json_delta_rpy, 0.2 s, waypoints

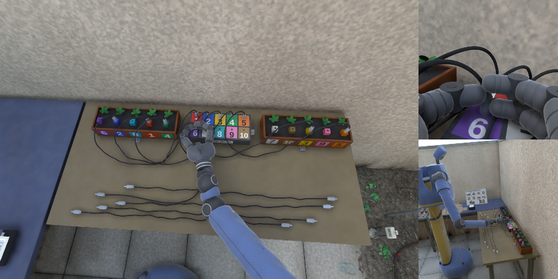R 870 -200 77, 97 22 -7, 22 -97 3, 0, tips 0 -14 159, 15 3 158, -15 12 159. Base. Camera 423 -278 927, 40 2 -91, 2 -100 -1

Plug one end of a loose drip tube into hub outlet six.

{"arm": {"position": {"x": -1.2, "y": -0.2, "z": -6.0}, "rotation": {"roll": -0.1, "pitch": 0.3, "yaw": 0.0}, "thumb": {"thumb_x": 0.0, "thumb_y": 8.0, "thumb_z": -6.0}, "index": {"index_x": 0.0, "index_y": 0.0, "index_z": -1.0}, "middle": {"middle_x": 0.0, "middle_y": -6.0, "middle_z": -3.0}}}
